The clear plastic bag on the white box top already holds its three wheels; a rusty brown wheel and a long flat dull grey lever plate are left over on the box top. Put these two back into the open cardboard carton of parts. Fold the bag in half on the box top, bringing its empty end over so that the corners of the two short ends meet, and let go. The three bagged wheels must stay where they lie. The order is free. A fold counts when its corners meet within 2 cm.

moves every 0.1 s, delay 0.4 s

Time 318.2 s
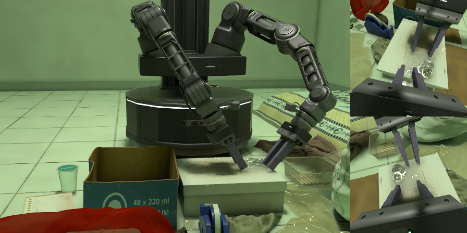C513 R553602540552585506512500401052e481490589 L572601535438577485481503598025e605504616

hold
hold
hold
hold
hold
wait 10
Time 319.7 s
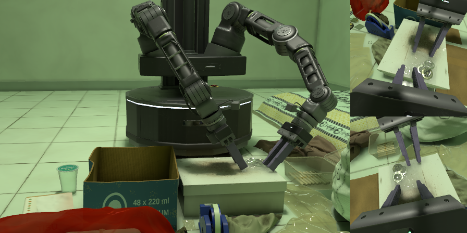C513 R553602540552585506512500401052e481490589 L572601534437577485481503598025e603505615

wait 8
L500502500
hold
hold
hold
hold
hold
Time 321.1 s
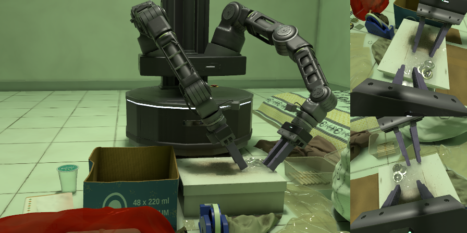C513 R553602540552585506512500401052e481490589 L572601534438577485481503598025e603505615

hold
hold
hold
hold
hold
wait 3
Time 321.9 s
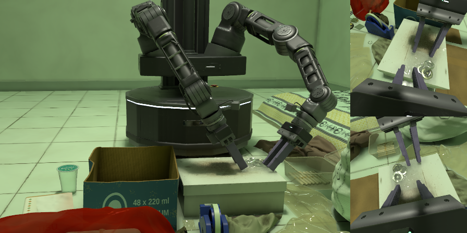C513 R553602540552585506512500401052e481490589 L572601534438577485481503598025e603505615

hold
hold
hold
hold
hold
hold
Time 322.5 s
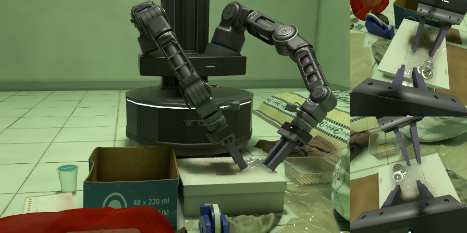C513 R553602540552585506512500401052e481490589 L572601534438577485481503598025e603505615

hold
hold
hold
hold
hold
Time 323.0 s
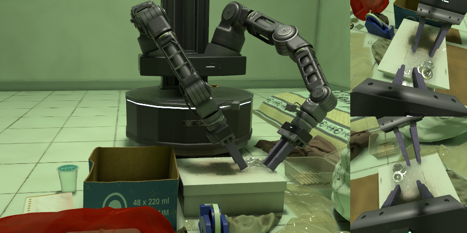C513 R553602540552585506512500401052e481490589 L572601534438577485481503598025e603505615

hold
hold
hold
hold
hold
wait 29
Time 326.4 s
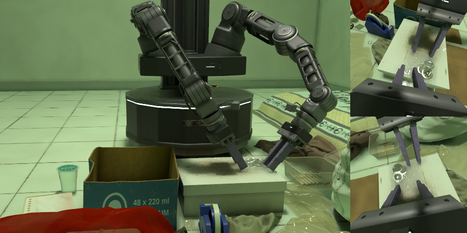C513 R553602540552585506512500401052e481490589 L572601534438577485481503598025e603505615

hold
hold
hold
hold
hold
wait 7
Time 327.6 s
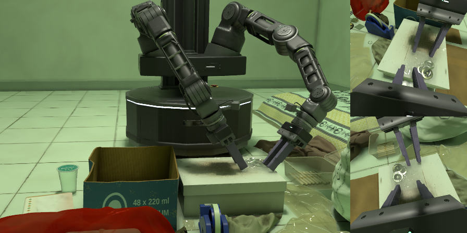C513 R553602540552585506512500401052e481490589 L572601534438577485481503598025e603505615

hold
hold
hold
hold
hold
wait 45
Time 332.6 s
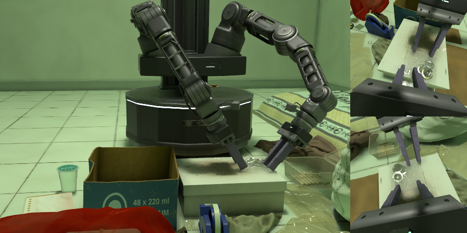C513 R553602540552585506512500401052e481490589 L572601534438577485481503598025e603505615

R501502500 L500502500498500500500
R501503500 L500501499496500500500
L500501498
L499501497
L498502496
L498502496
L498502496
L498502496
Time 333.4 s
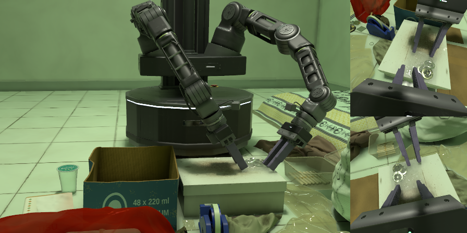C513 R553602540553585506512500401052e481490589 L572601534438576483481506598025e605504616

hold
hold
hold
hold
hold
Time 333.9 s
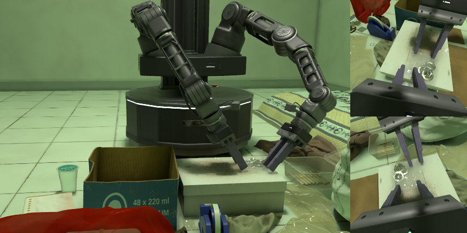C513 R553602540553585506512500401052e481490589 L571601532438576483481506598025e602506615

hold
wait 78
R499494501500500499500
R499487502500500498490e487489497
R500484505500500498490
R501486511501499498460
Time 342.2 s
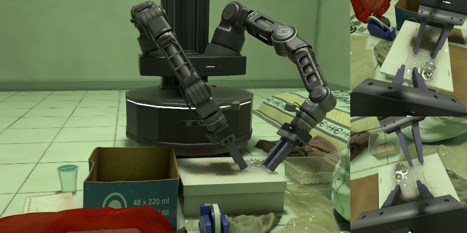C513 R553602540553585506512500401052e481490589 L571601532438576483481506598025e602506615

R502489516501499497460
R502491518501500497460
R505492518502500497467
R511493516502500496500
R520496514502500496500
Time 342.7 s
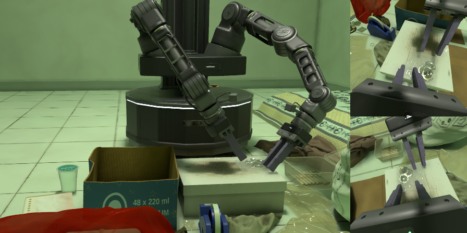C513 R553595543556583507513500401038e476484588 L571601532438576483481506598025e602506615

R530499511502500497500
R536501509501500497500
R534503508501500497500
R527509505
R519515503
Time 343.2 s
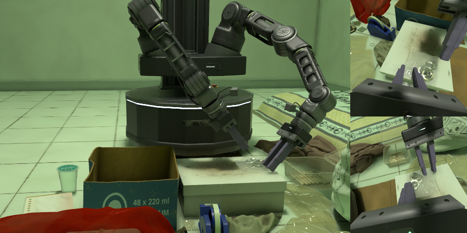C513 R559591552561579510512502401000e472480588 L571601532438576483481506598025e602506615

R511518501
R507517500
R503515500
R501512500
R500508500
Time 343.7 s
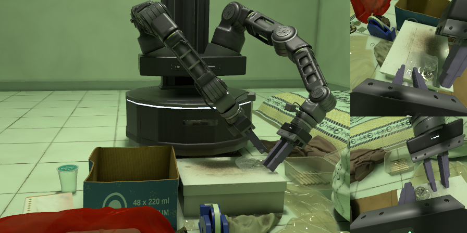C513 R574596556563577511513504401000e482487589 L571601532438576483481506598025e602506615

hold
R499503500
hold
hold
hold
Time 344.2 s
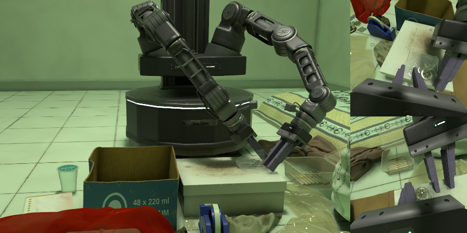C513 R575601556564576510512503401000e485494591 L571601532438576483481507598025e602506615

hold
hold
hold
hold
hold
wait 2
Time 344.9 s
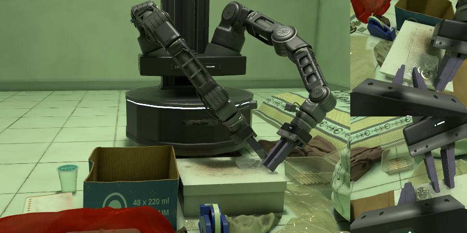C513 R575601555564576510512503401000e485494591 L571601532438576483481507598025e602506615

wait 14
L500502498
L500502496500498499500
L500502496
L500502496500497500500
L500501495
L501501496499498500500
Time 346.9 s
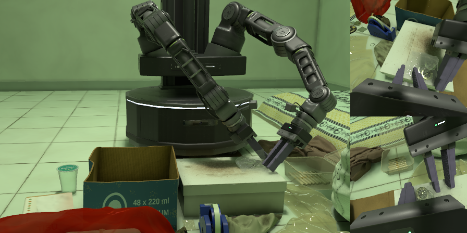C513 R575601555564576510512503401000e485494591 L571601531438576482480506598025e602506615

L500502496499497500500
L501502496
L501502497500498500500
hold
hold
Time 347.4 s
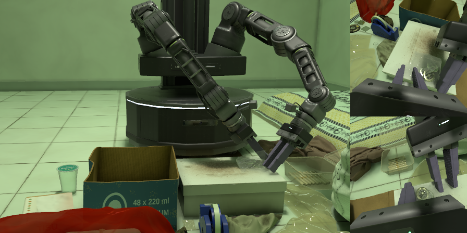C513 R575601555564576510512503401000e485494591 L571601529439576480476507597025e602506615

hold
hold
hold
hold
hold
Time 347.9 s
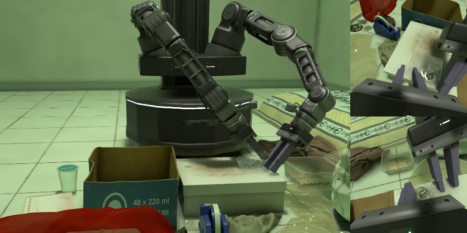C513 R575601555564576510512503401000e485494591 L571601529439576478474506596025e602506615

hold
hold
hold
hold
hold
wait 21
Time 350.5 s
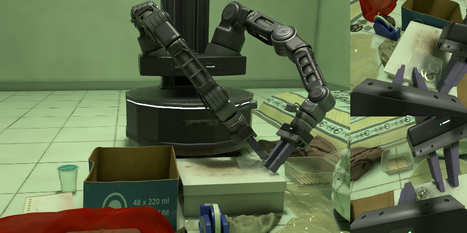C513 R575601555564576510512503401000e485494591 L571601529439576478474506596025e602506615

hold
hold
hold
hold
hold
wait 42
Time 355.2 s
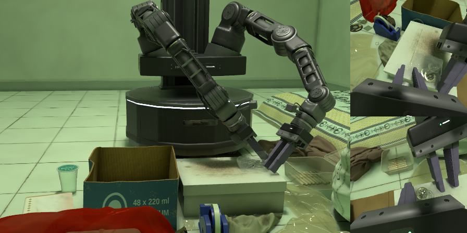C513 R575601555564576510512503401000e485494591 L571601529439576478474506596025e602506615

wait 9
R498494502
R497484501
R495477497500500500500
R492476496500500499500
R489475492499500498500
R488475486498500497500
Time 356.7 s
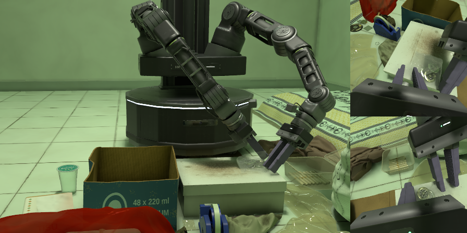C513 R575599556564577510512503401000e485492590 L571601528439576478474506596025e602506615

R491482476498500498500
R496493470
R501504473
R502511480
R502516491
